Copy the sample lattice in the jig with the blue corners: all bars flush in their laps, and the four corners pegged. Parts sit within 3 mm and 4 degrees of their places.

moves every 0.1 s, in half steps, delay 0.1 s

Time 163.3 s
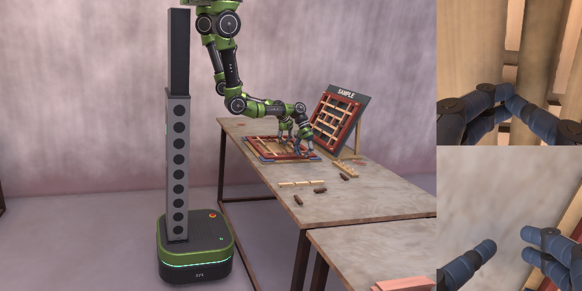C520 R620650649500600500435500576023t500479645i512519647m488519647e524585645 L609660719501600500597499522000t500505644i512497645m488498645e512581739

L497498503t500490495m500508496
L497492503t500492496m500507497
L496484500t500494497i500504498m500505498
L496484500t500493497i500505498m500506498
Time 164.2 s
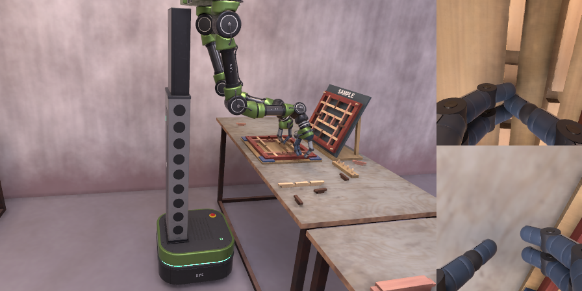C520 R620650649500600500435500576023t500479645i512519647m488519647e524585645 L609658719500600500597500522000t500503643i512498645m488498646e511581740

Lt500495497i500504498m500505497
Lt500504500i500495500m500495500
Lt500514501i500486501m500485501
Lt500517502i500483502m500482502
Lm500486501
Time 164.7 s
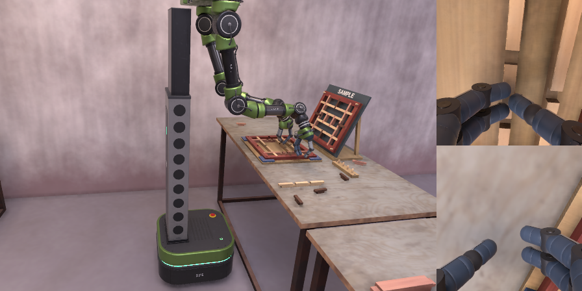C520 R620650649500600500435500576023t500479645i512519647m488519647e524585645 L609658719500600500597500522011t500515644i512487646m488487646e511581740

hold
hold
Lt500500501i500500499m500499500
R497498497 L497494501m500501500
R496498490500502500500 L497488501t500499500m500501500
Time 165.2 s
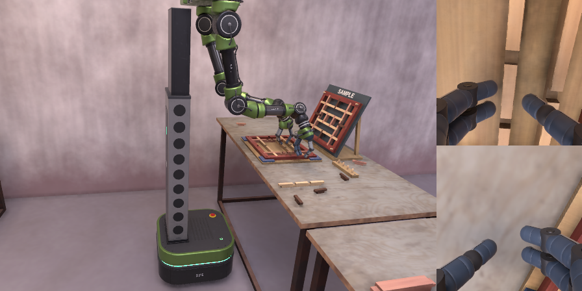C520 R620650649500600500435500576023t500479645i512519647m488519647e524585645 L609658719500600500597500522023t500521646i512481646m488480647e511581740

R490498466500508500500 L499480502
R482498434500516500500 L499470502i500500501
R473498393500528500500 L500466511500496500500
R465498360501536498500 L503464525500492500500
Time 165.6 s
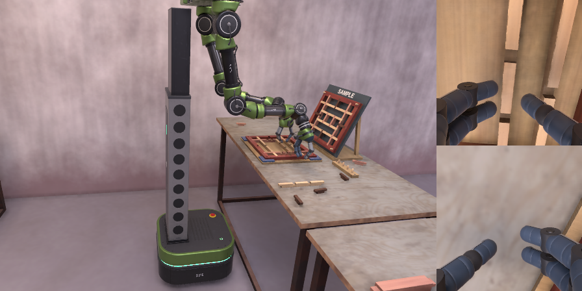C520 R618650639499600500441500581023t500479645i512519647m488519647e522586643 L609654720500600500597500523022t500520645i512481647m488481647e510582740

R460500336500542500500 L509472556500482500500
R458504326498544499500 L517482589500472500500
R461506334498544499500 L525492621500460500500
R464510353498538499500 L529496642500454500500
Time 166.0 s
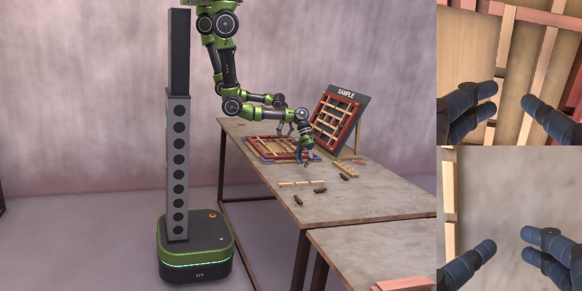C520 R612651611500600501462499593023t500479645i512519647m488519647e520586639 L612650732500600500593500536022t500520645i512481647m488481647e511582743

R472510386497530501500 L528498642500454500500
R479508426497520501500 L523498627502460501500
R488504460 L516498596502470501500
L510498560502482501500
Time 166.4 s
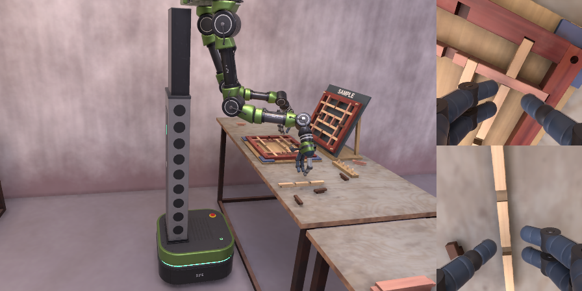C520 R608653596500600501476499597023t500479645i512519647m488519647e521586637 L616650753500600499582501558022t500520645i512481647m488481647e516580747

L504498532501490498500
hold
hold
hold
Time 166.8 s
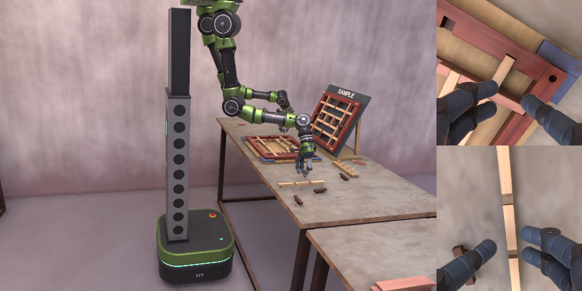C520 R608653595500600500476500597023t500479645i512519647m488519647e521585637 L617650757500600500579500561022t500520645i512481647m488481647e517579748

hold
hold
L497498501
R498498504
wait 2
R497498501
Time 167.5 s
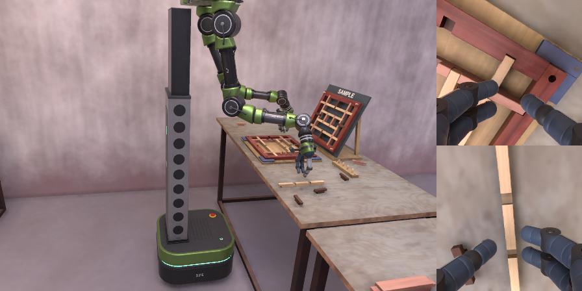C520 R608653595500600500476500597023t500479645i512519647m488519647e521585637 L617650757500600500579500561022t500520645i512481647m488481647e517579748

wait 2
R497508501
R497518501
R499530502
R499538502
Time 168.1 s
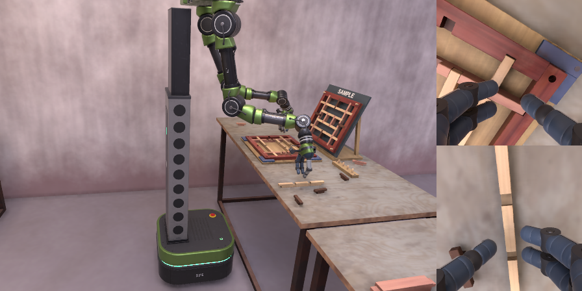C520 R608655595500600500476500597023t500479645i512519647m488519647e522585637 L617650757500600500579500561022t500520645i512481647m488481647e517579748

R501544503
R500546500
R500544500
R497538501501502498500
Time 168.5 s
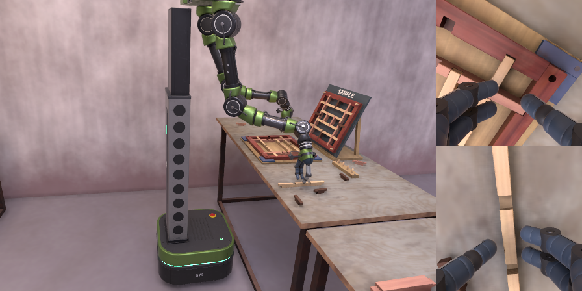C520 R608663595500600500476500597023t500479645i512519647m488519647e524585636 L617650757500600500579500561022t500520645i512481647m488481647e517579748

R497530501
R497520501
R497510501498500499500
hold
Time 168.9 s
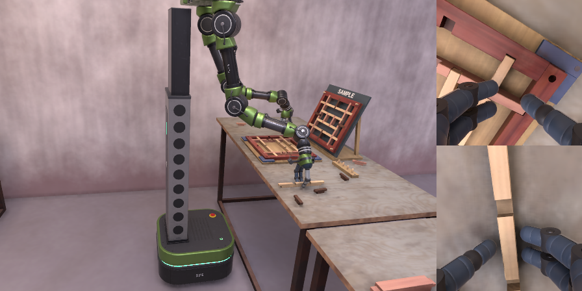C520 R608667596500600500477500597023t500479645i512519647m488519647e525585636 L617650757500600500579500561022t500520645i512481647m488481647e517579748

hold
hold
Rt500504500i500496500m500496500
Rm500495500
Rt500505500i500495500
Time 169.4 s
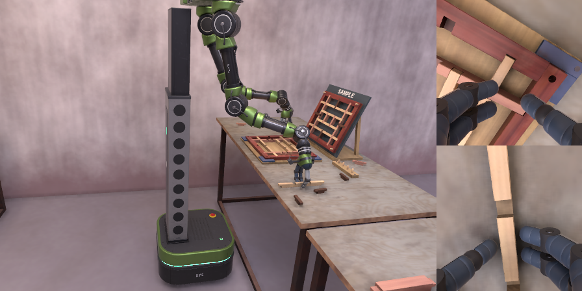C520 R608667596500600500477500597018t500482645i512517646m488517647e525585636 L617650757500600500579500561022t500520645i512481647m488481647e517579748

Rt500505500i500495500m500495500
Rt500505500i500495500m500495500
Rt500505500i500495500m500495500
Rt500503499i500498499m500498499
Rt500508496i500494497m500494497
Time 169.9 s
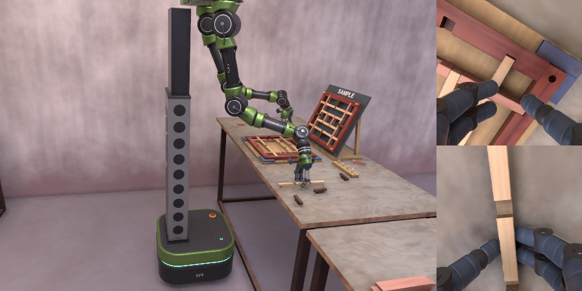C520 R608667596500600500477501597011t500485646i512513647m488513647e525585636 L617650757500600500579500561022t500520645i512481647m488481647e517579748

Rt500514493i500490495m500490495
Rt500515493i500489495m500489495
R500498500
R500488500t500513495m500489496
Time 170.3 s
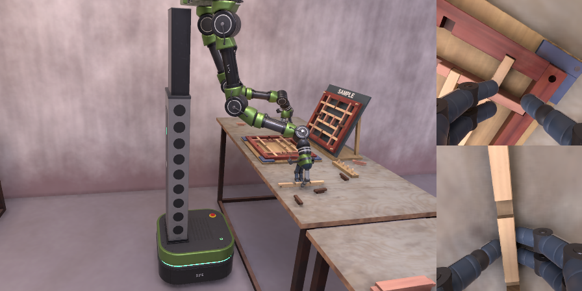C520 R608668596500600500477500597009t500487644i512512646m488512646e525585636 L617650757500600500579500561022t500520645i512481647m488481647e517579748

R499476502
R498458506500498500500
R495446517500494500500
R492438546500484500500
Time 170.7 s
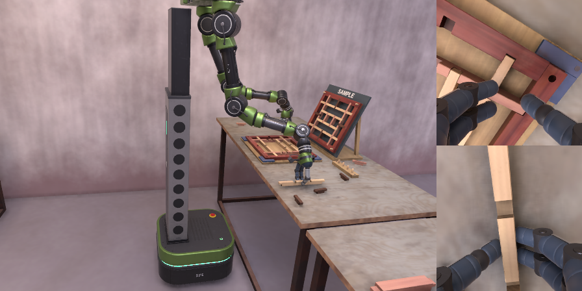C520 R608663596500600500476500597009t500486645i512512646m488512646e523585637 L617650757500600500579500561022t500520645i512481647m488481647e517580748

R488438580500474500500
R486448618498460499500
R483462645498450499500
R480480663498440499500
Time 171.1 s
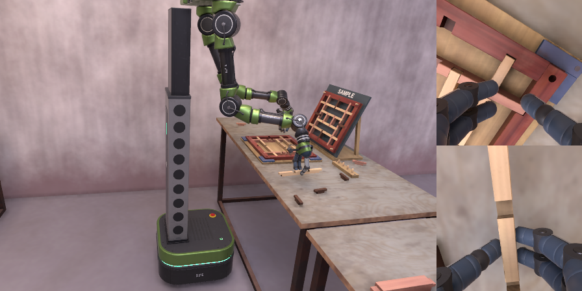C520 R607654610501600499461501592009t500486645i512512646m488512646e513587640 L617650757500600500579500561022t500520645i512481647m488481647e517579748

R479490671500436500500
R477498675500432500500
R477500675500430500500
R477500675501428498500
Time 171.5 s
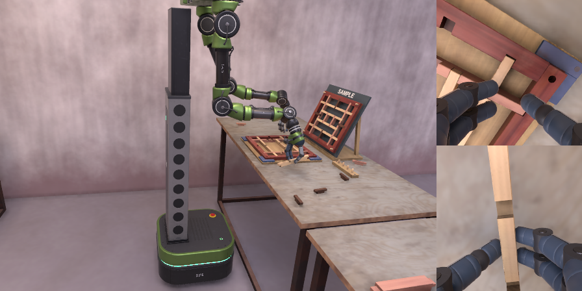C520 R603652638501600497430502571009t500487645i512512646m488512646e505587641 L617650758500600500579500561022t500520645i512481647m488481647e517579748

R477500675501428498500
R477500675501430498500
R477500675501430498500
R479500675503432499500
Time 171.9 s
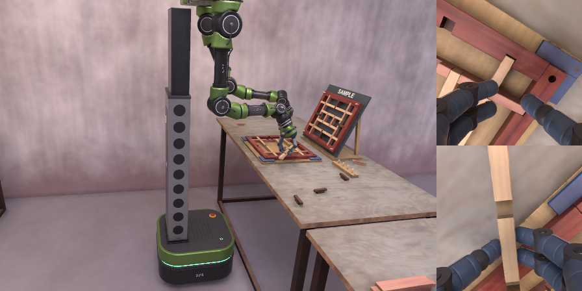C520 R600652667503600497407504537009t500487645i512512646m488512646e504587640 L617650758500600500579500561022t500520645i512481647m488481647e517579748

R479500675503432499500
R479500671503436499500
R479502665503440499500
R482508642503452499500
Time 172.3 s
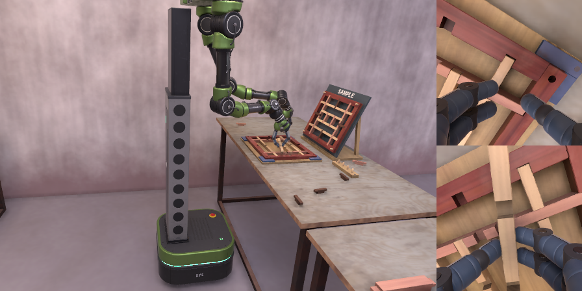C520 R596652696504600498400504500009t500487645i512512646m488512646e510587644 L617650758500600500579500561022t500520645i512481647m488481647e517579748

R485516613503462499500
R492522572503476499500
R495524539503486499500
R498520516
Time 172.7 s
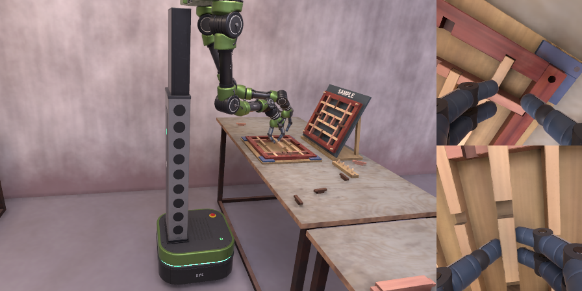C520 R594655714505600499402505479009t500487645i512512646m488512646e514586650 L617650758500600500579500561022t500520645i512481647m488481647e517579748

R498516506
hold
hold
hold
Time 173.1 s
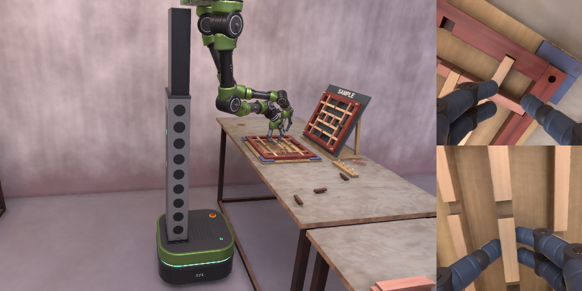C520 R594658715506600500403505477009t500487645i512512646m488512646e515586650 L617650758500600500579500561022t500520645i512481647m488481647e517579748

hold
hold
hold
R497500497
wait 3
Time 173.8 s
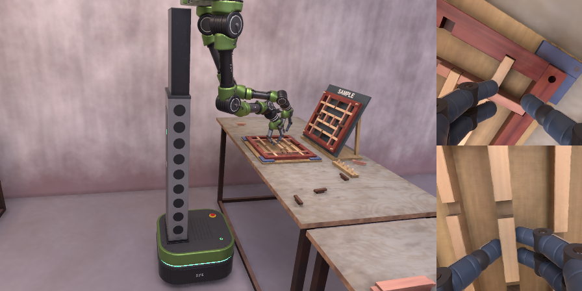C520 R594658715506600500403506477009t500487645i512512646m488512646e515586650 L617650758500600500579500561022t500520645i512481647m488481647e517579748

hold
R498500499501500498500
R498504499
R498508499
R498508499
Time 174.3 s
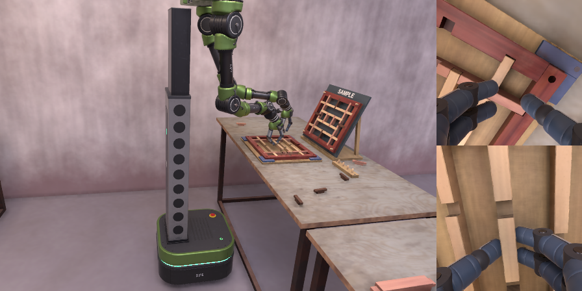C520 R594659715506600501403506477009t500487645i512512646m488512646e514586650 L617650758500600500579500561022t500520645i512481647m488481647e517579748

R498508499
R498506504
R497504507
R497502507502500501500
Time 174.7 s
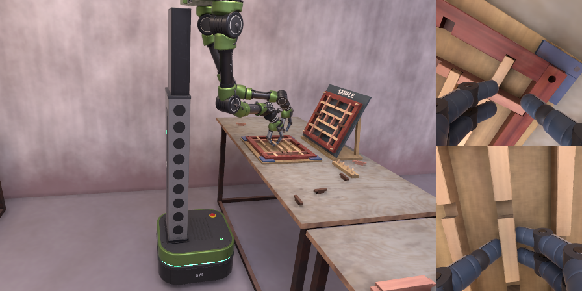C520 R594660715506600501403506477009t500487645i512512646m488512646e515586650 L617650758500600500579500561022t500520645i512481647m488481647e517579748

R497504503
R499508497
R498512495502500501500
hold
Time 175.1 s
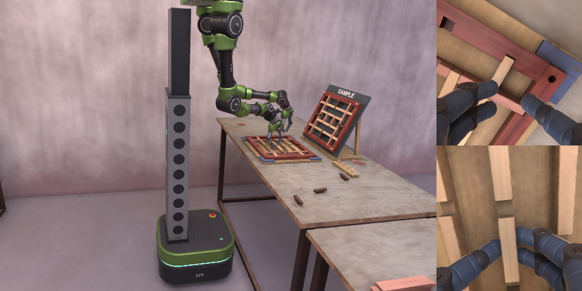C520 R594662716506600502403506477009t500487645i512512646m488512646e515586650 L617650758500600500579500561022t500520645i512481647m488481647e517579748

R494506498t500512495m500488495
R492502499
R492502499
R496502498499500508500
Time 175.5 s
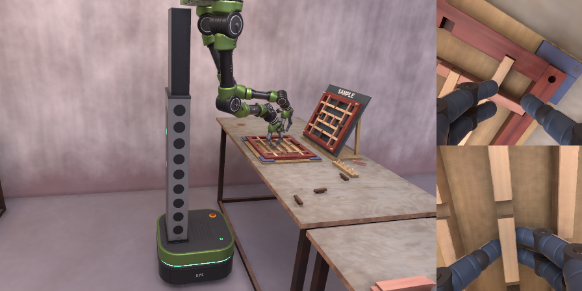C520 R593663715506600502403506477009t500486645i512512646m488512646e515586650 L617650758500600500579500561022t500520645i512481647m488481647e517579748

R498506499497500518500
R503506499497500518500
R503506499496500514500
R504502500
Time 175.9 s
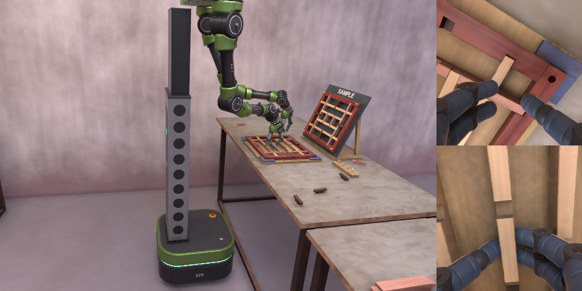C520 R593664715497600500403497477009t500486645i512512646m488512646e518585653 L617650758500600500579500561022t500520645i512481647m488481647e517579748

R504500502
R502502501
R497504501
R496506498
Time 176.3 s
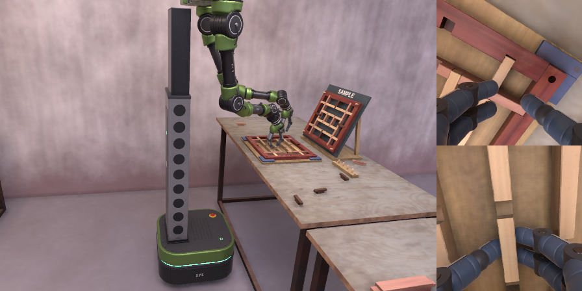C520 R594664716495600500403496477009t500486645i512512646m488512646e519585654 L617650758500600500579500561022t500520645i512481647m488481647e517580748

hold
hold
hold
R496506498t500506498i500495498m500494498
Rt500500501i500499500m500499500
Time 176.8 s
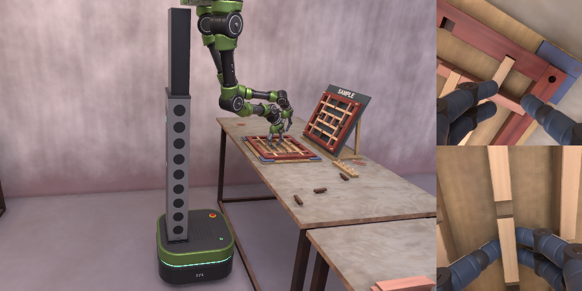C520 R594665716496600500403496477009t500486644i512512646m488512646e519585654 L617650758500600500579500561022t500520645i512481647m488481647e517579748

Rt500498500i500501500m500501500
Rt500497500i500502500m500502500
Rt500495500i500503499m500503499
hold
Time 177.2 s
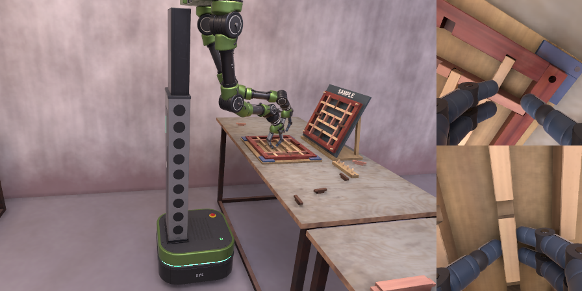C520 R594665716496600500403496477012t500486644i512515646m488515646e519585654 L617650758500600500579500561022t500520645i512481647m488481647e517579748

Rt500494501i500503500m500503500
hold
R497498497t500493502i500501500 L497498503
R497488497t500493502 L492500508500498500500
R499472493 L479500524500494500500
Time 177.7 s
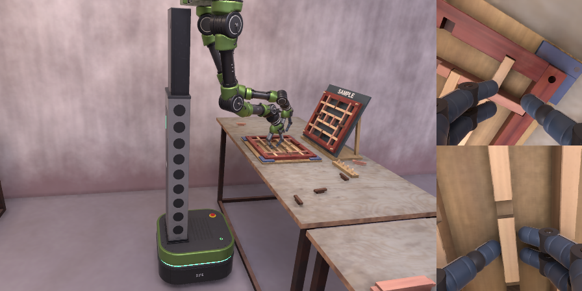C520 R593664715496600500403496477020t500480644i512517646m488517646e519585653 L617650758500600500579500561022t500520645i512481647m488481647e517580748

R499454487500504500500t500498501m500501500 L461500547500488500500
R499440465500512500500t500501500i500501500m500502500 L435498577500482500500
R501436431500522500500t500502500i500502500 L416498604500474500500
R502442392501534498500i500502501 L400498621502468501500
